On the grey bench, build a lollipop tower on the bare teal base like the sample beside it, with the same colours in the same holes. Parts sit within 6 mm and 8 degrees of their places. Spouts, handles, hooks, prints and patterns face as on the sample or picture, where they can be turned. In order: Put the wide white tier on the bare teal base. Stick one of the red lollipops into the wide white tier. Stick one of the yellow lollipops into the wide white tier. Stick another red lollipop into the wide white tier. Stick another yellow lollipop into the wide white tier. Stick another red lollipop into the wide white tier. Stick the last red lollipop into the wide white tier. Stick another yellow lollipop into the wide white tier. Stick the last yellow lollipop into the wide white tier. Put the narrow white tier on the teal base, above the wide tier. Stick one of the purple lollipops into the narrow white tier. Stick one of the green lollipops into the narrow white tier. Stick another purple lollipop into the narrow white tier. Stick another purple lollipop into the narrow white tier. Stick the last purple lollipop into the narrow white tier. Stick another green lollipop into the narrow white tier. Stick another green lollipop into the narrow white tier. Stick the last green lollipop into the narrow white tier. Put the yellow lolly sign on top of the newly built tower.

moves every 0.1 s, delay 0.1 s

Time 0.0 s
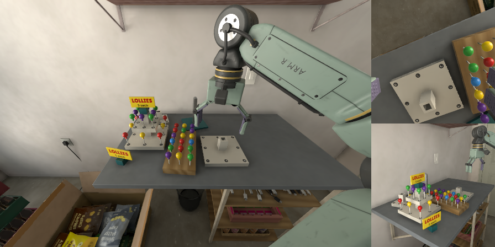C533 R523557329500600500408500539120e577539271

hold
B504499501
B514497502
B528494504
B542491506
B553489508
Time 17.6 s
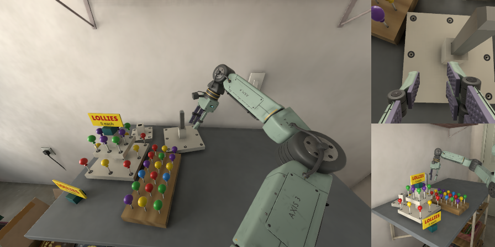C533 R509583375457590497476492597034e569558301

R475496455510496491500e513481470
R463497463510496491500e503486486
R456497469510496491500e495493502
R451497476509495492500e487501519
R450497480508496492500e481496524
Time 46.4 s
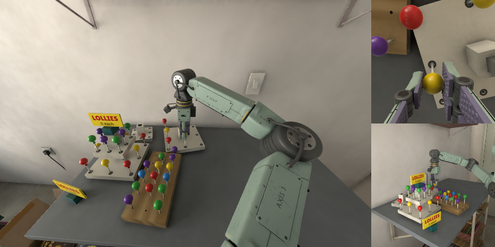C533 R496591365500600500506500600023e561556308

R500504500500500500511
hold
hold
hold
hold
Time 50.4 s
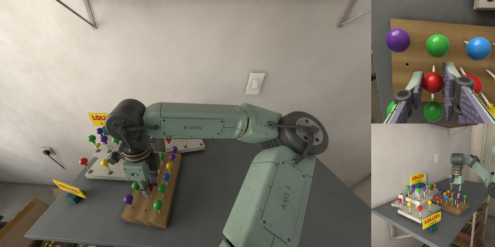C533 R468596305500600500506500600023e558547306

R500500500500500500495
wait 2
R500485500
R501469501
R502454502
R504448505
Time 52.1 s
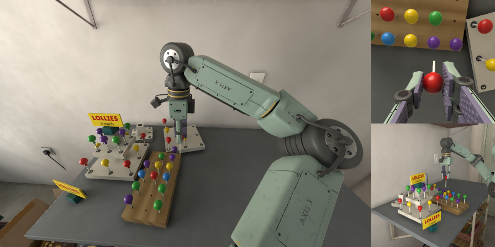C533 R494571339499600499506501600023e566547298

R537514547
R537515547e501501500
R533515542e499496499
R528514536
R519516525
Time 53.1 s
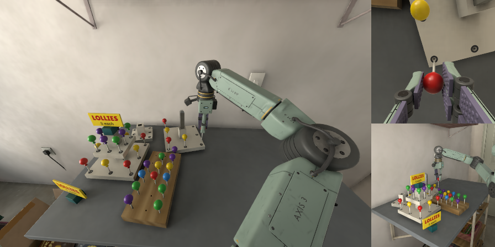C533 R518584368500600500506500600023e568551299

R501500500
R502499500
hold
hold
hold
R500507500
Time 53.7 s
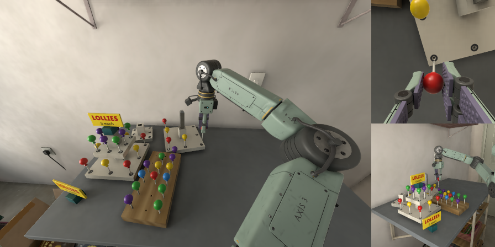C533 R518583368500600500506500600023e568551299

R500515500
R500518500
R500516500
R500513500
R500512500
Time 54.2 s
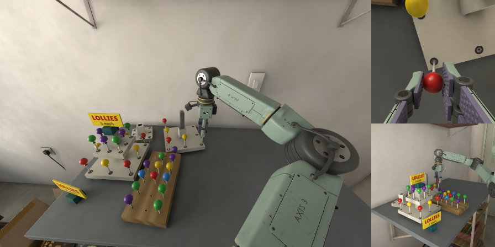C533 R518590368500600500506500600023e569554299

R500509500
R500504500500500500511
R500501500
hold
hold
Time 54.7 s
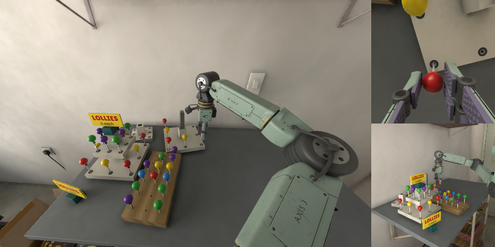C533 R518593368500600500506500600031e570556299

hold
hold
hold
R500487500
R499474499
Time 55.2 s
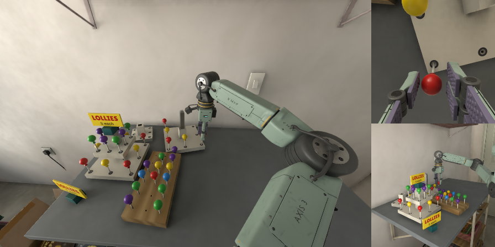C533 R518593368500600500506500600034e570556299

R492466492501500500500
R484470482502500500500
R475480471504500500500
R468491462506500500500
R464499458507500499500
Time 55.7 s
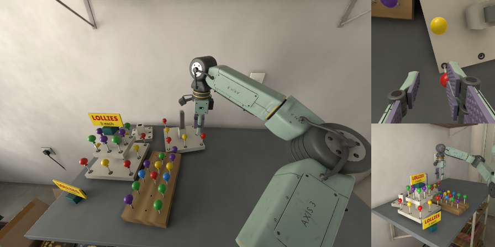C533 R511579360500600504506496600034e569549296

R463503456506500499500
R463505457506500500500
R462506456506500501500
R462506456506500501500e495491499
R462506456505500500500e491499511
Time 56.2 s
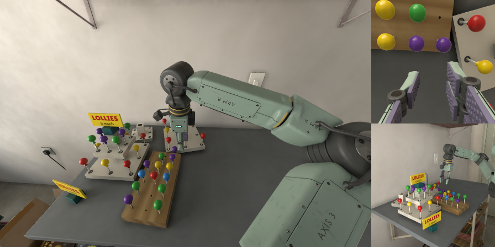C533 R492581338501599517506483598034e570544290

R462506457506500500500e487497515
R463506458506500500500e482497519
R466507461505500500500e478496522
R470509467504499500500e477501526
R480511480503499501500e482505522
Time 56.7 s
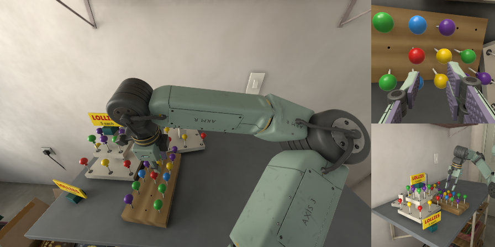C533 R474584317502596527506473596034e563541297

R489512490e489509516
R496508498e495507508
Re498503503
hold
hold
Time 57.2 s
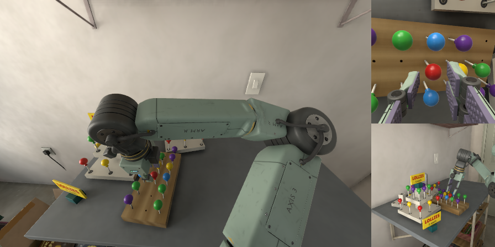C533 R469588313501596529505471596034e557543304

R500509502
R501517505
R501520506500501500500
R501518506
R500511503
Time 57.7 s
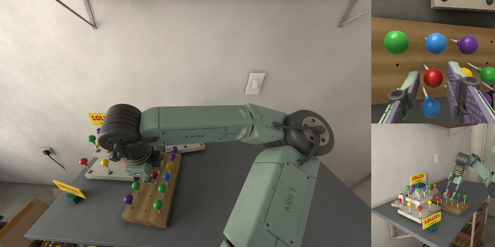C533 R470594315502596529506471596034e558545305

hold
hold
R500500500500500500485
R500500500
hold
hold
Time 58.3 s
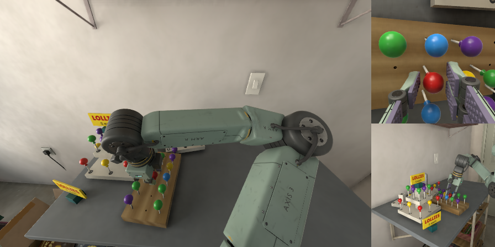C533 R470596316502596529506471596030e558546305

hold
hold
R500500500500500500496
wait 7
R500486500
R500470500
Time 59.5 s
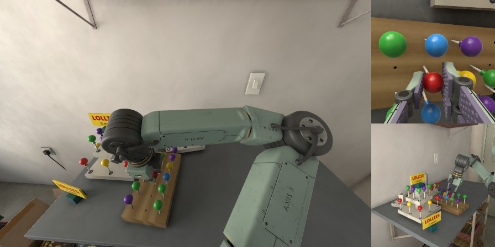C533 R470596315502596529506471596022e558546305

R501454501
R503446503e495486494
R508446511
R515451520
R524461531
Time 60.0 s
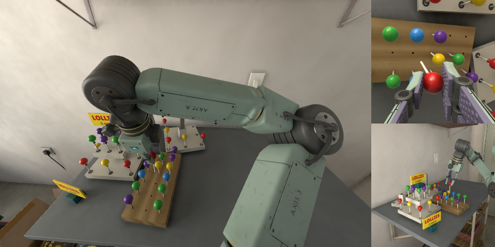C533 R472571318501596529506471596022e557540302

R531475539
R534488546
R534496550e516506488
R531500552501500499500e511502490
R527499554
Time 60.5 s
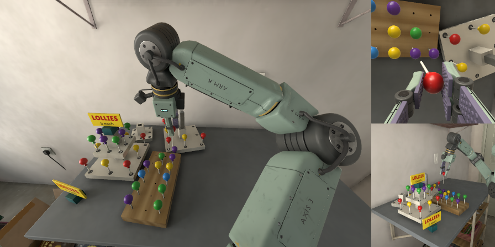C533 R487562340501596528506472596022e563543299

R523500555
R521501558
R519501558
R517501558
R515501558
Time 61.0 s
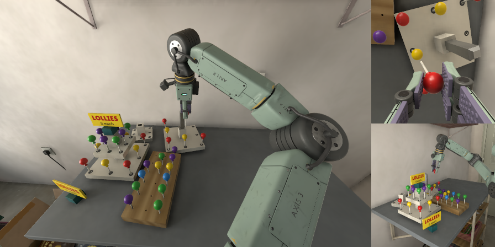C533 R498562367501596528506472596022e562546302

R515502559
R514506557
R514512557
R513522553
R512532546
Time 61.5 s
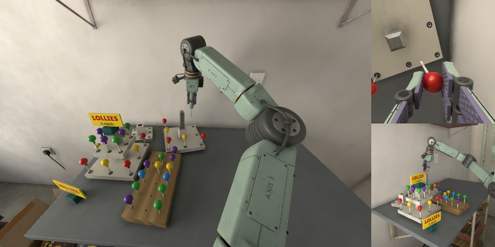C533 R506565396501596528506472596022e551547311

R509540535
R505542522e503525509
R502533510
R501522504
R500510501
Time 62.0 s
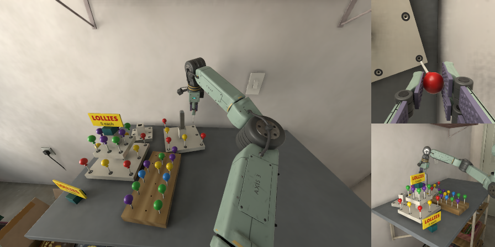C533 R509583409502596529506471596022e548557318

hold
R500501500
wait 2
R501500500
hold
R502500500
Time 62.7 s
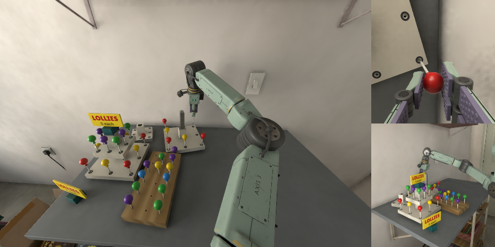C533 R509585409502596529506471596022e549558318

hold
hold
hold
R500506500
R500512500
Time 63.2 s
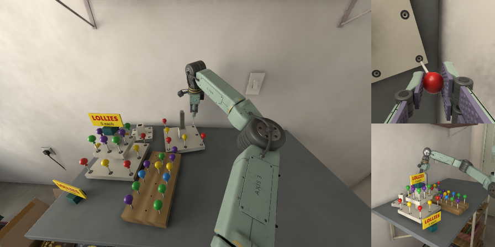C533 R510585409502596529506471596022e549558318

R500515500
R499514500
R499513500
R500512500
R500508500
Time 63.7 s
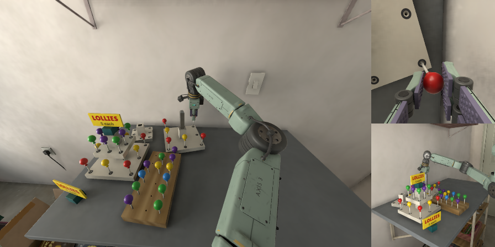C533 R509592409502596529506471596022e551561317

R500504500500500500512
hold
hold
hold
hold
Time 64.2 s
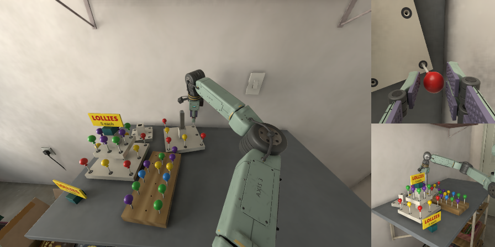C533 R509593409502596529506471596034e552563317

hold
hold
R500487496
R500473490
R501461480
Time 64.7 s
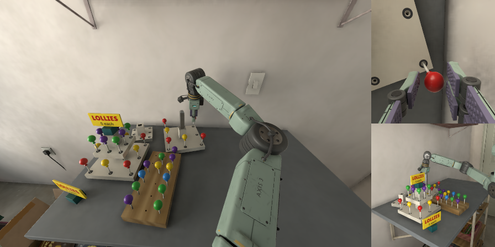C533 R509590408502596529506471596034e552562317

R501460470
R504468459
R505480450
R506493445e533501471
R504501443e532507472
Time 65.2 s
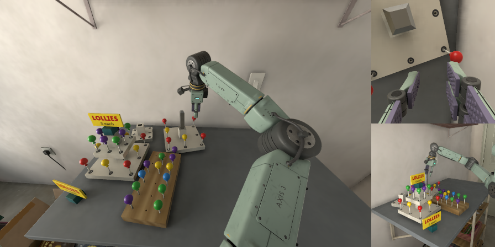C533 R511575389502595530505470595034e560553308

R496506443e528508474
R487508444
R478509448
R472509450
R467508452
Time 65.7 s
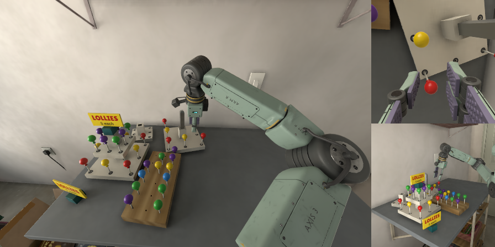C533 R506577361502595530505470595034e572555296

R464508455
R462508457
R460508458
R459508458
R458508459
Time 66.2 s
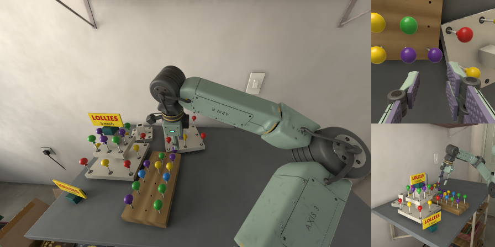C533 R487581339502595530506470595034e569550296

R463509464e480488514
R469511470
R479513481
R488512491
R495508498
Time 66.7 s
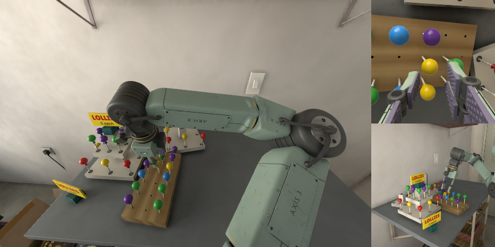C533 R472586324502596529506471595034e560543302

R498503500500499501500
hold
hold
R501508503
R501517505
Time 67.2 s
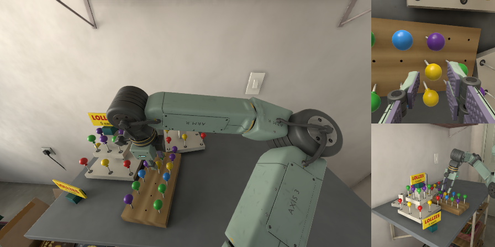C533 R471588324501596529505471595034e559544303

R501521506
R500518505
R500511503
R500504501500501500500
hold
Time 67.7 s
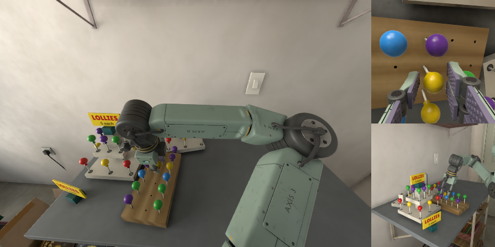C533 R471596326501596529505471596034e560547304

R500499500500500500485
hold
hold
hold
hold
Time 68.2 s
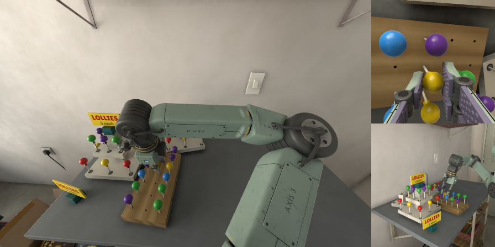C533 R471596326502596529505471596022e560547304

hold
R500500500500500500496
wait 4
R500487500
R500472500
R500457501
R501449503500501500500
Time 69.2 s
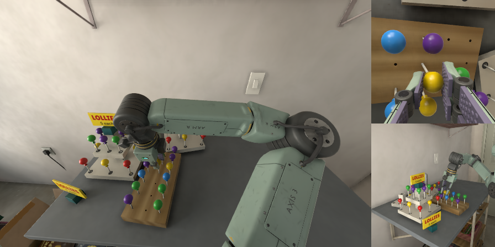C533 R471591326501596529505471595022e560545303

R502446510500503500500
R504448519499506500500
R507456531499509500500e486484500
R509464541499512500500
R510475549500514500500
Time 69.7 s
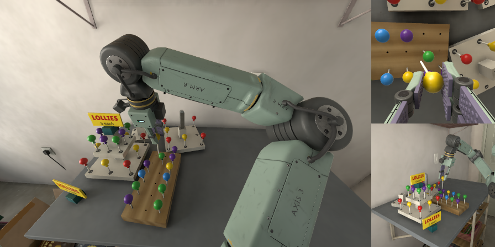C533 R473565334503596528513472595022e555536301

R511482553500516500500
R512489556500516500500
R513494557501516499500
R513498558501516499500
R512501556502516499500
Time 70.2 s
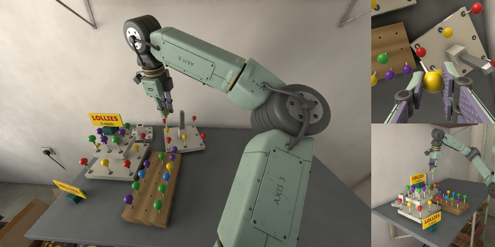C533 R479556360510597524537474589022e545532304

R512505557502517500500e473507520
R512509556502516499500
R512516555502516499500
R511522552502515499500
R509533545502513499500
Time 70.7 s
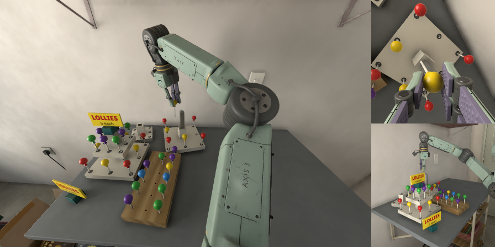C533 R485559388517596520560474575022e531534314

R507542537502510499500
R505545524502506499500
R503542514502504499500
R502533507
R500522503
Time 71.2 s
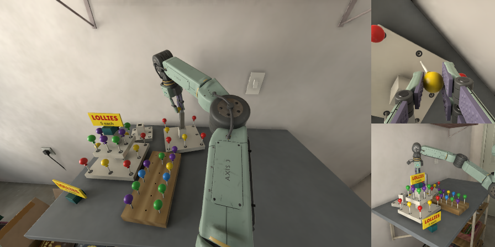C533 R488578404522596519571471564022e526544322

R500511501
hold
hold
hold
R500506500
